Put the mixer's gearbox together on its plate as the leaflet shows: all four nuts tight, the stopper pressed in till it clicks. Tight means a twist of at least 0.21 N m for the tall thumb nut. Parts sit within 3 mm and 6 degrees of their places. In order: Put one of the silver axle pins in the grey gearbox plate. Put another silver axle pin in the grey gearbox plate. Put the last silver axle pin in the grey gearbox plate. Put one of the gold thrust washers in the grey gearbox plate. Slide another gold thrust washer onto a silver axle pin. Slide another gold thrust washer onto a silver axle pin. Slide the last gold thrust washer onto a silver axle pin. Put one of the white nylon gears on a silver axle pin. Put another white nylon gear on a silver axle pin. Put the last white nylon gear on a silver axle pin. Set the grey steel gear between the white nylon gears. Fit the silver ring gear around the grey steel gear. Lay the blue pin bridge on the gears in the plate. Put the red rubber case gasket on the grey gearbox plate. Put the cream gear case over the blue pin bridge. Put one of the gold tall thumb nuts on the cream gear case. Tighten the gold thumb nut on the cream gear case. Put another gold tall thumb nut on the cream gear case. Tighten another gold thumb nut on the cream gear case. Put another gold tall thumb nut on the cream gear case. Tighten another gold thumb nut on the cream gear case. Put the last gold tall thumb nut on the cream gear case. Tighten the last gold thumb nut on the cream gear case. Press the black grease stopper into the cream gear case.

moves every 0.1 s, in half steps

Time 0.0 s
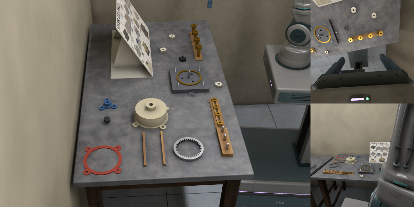C541 R559728685500600500506500600110e639649656

hold
B500500502
B500500508
B500500517
B500500528
R500500498 B500500537
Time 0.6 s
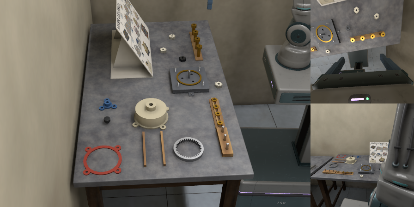C541 R557728681500600500502500600110e639649654

B500500545
B500500552
B500500559
R500500498 B500500565
B500500571
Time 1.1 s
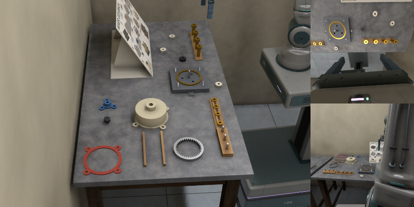C541 R553728659500600500484500599110e638649648

B500500577
B500500582
B500500585
B500500588
B500500589
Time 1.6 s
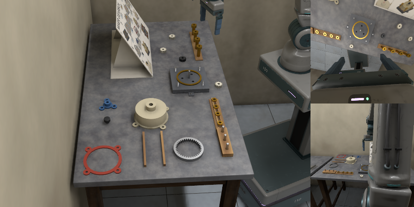C541 R554728625500600500457500590110e639649639

B500500591
B500500590
B500500590
B500500587
B500500584
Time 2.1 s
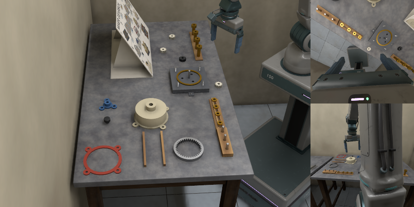C541 R567728590500600500431500573110e643649629

B500500580
B500500576
B500500570
B500500563
B500500556
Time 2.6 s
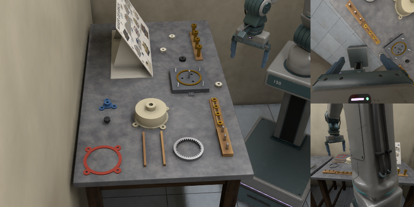C541 R585728565500600500415500553110e649649622

B500500549
R498500501 B500500541
B500500532
B500500523
B500500514
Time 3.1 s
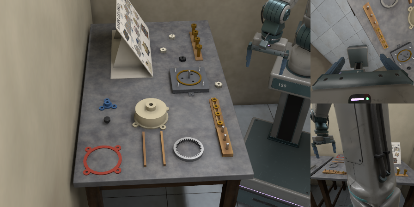C541 R597728554500600500409500540110e652649619

R498500501 B501500506
B507500502
B518500502
B531500503
B543500505
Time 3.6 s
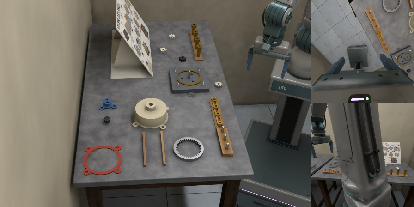C541 R596727549500600500408500539110e650649613

B553500507
B561500508
B566501509
B570501510
B571501510
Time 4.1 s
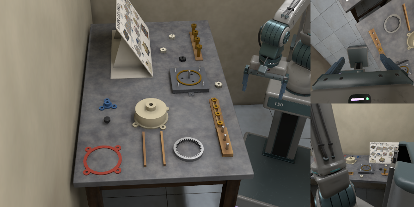C541 R586728517500600500407500536110e639649584

B569501508
B565501508
B558500507
B550500505
B539500504
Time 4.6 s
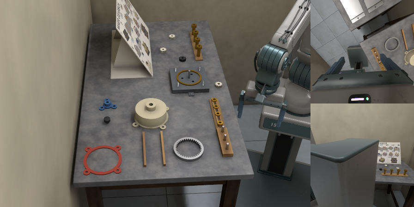C541 R578728485500600500406500534110e629649555

B527500505
B514500502
R501498504 B505500498
B500500491
B499500482
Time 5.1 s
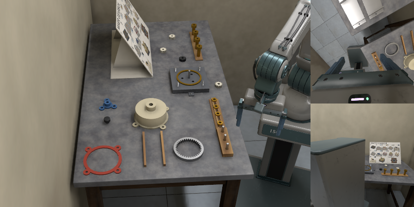C541 R576728478500600500406500533110e626649547

B499500471
R498500501 B500500462
B500500454
R498500501 B500500447
B500500440
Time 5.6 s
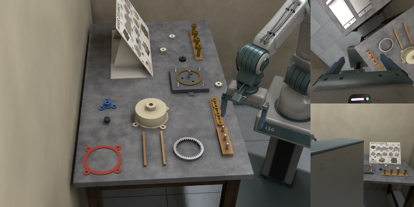C541 R563728489500600500411500546110e622649550

R499500503 B500500433
B500500427
B500500422
B500500418
B500500415
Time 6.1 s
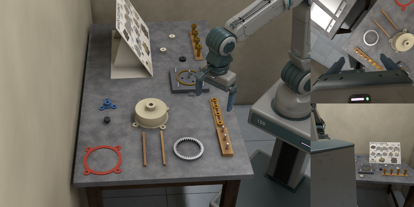C541 R543728512500600500426500567110e617649557

B500500412
B500500410
B500500409
B500500410
B500500412
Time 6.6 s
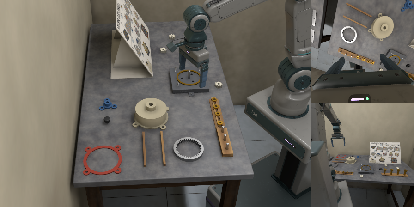C541 R528728546500600500450500586110e612649566

B500500415
B500500419
B500500424
B500500429
B500500435
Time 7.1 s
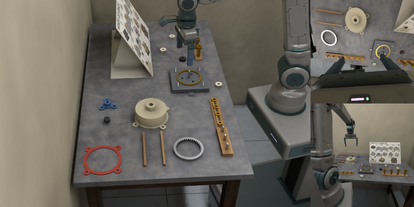C541 R525728576500600500473500596110e610649575

B500500442
B500500450
B500500458
B500500467
R500500498 B500500476
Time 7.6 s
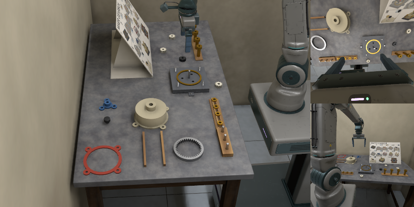C541 R527728598500600500491500600110e610649581

B500500486
R498500498
hold
hold
hold
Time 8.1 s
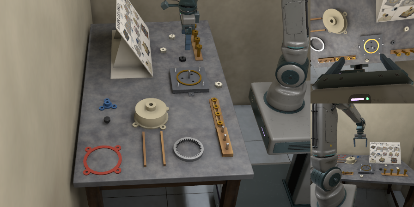C541 R527728602500600500495500600110e610649582

R500502500 B500500500
R500510500e500510500
R500526500e500526500
R500542500e500540500
R500552500e498546500
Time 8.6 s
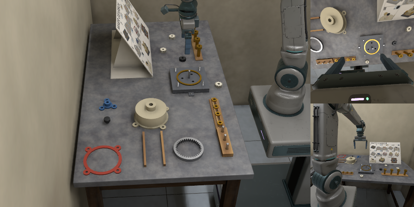C541 R527734602500600500495500600110e610653582

R500554500e498546500
R500550500e500546500
R500546500e500546500
R500544500e502546500
R500542500e502546500
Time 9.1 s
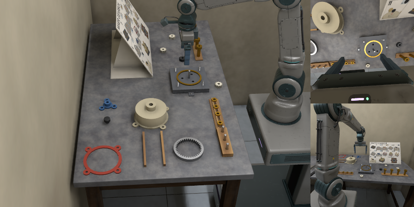C541 R527747602500600500495500600110e610665582

R500534500e502546500
R500520500e502532498
hold
hold
hold
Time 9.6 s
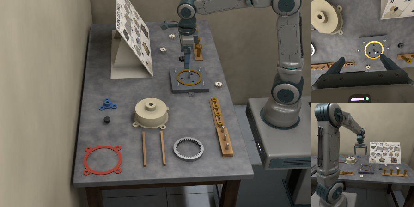C541 R527750602500600500495500600110e610671582

hold
R500502500
E497500
E479499
E448498
E414496
E389495
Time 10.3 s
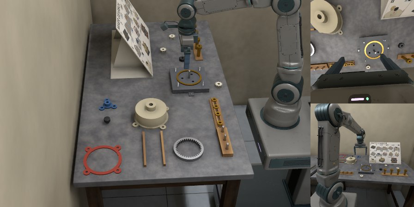C541 R527750602500600500495500600110e610671582

E383495
E397496
E429497
hold
hold
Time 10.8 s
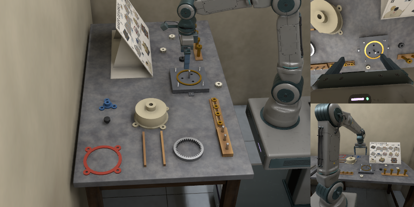C541 R527750602500600500495500600110e610671582

hold
hold
hold
hold
R512504480500496500460
R524508457500492500460
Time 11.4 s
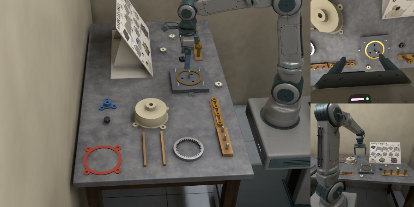C541 R528751600500600500493500600087e611671582

R538512428500488500460
R543514414500486500460
R547516404500484500460
R551516402500482500500
R551516402500482500500
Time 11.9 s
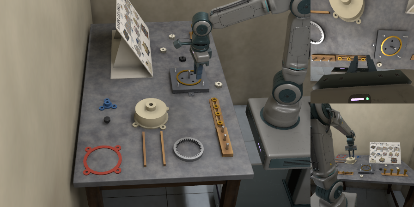C541 R540755578500600500480500598026e623669576

R551516402500482500500
R549516403499484498500
R549518403499484498500
R549520403497484499500
R549524403498484501500
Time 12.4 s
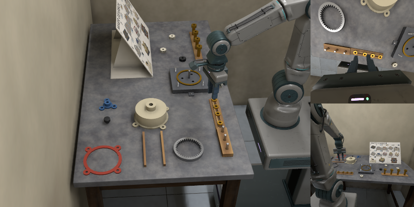C541 R553759553500600500466500594026e632669572

R548532406500484500500
R545542413500484500500
R535550432499488498500
R525550454497492499500
R512542477
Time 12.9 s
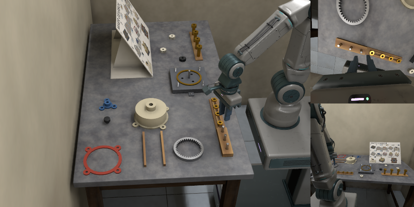C541 R562771536500600500456500590026e631669571

R504532491
R500520500
R498512501
hold
R500502500
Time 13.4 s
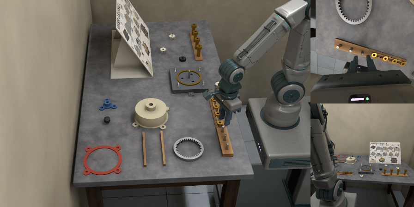C541 R562774535500600500456500590026e628669571

hold
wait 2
R498516501
R499532503
R499542503502498499500
R500540500
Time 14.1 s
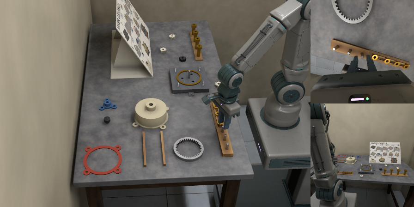C541 R562781536501600500456500590026e624669571

R500532500
R500524500
R500516500
R500510500
R500504500
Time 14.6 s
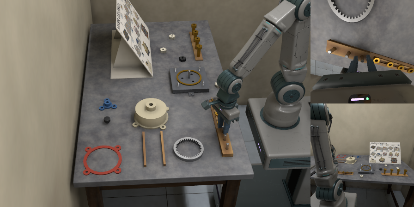C541 R562786536500600500455500590026e619670571

hold
hold
hold
R500500500498500501475
hold
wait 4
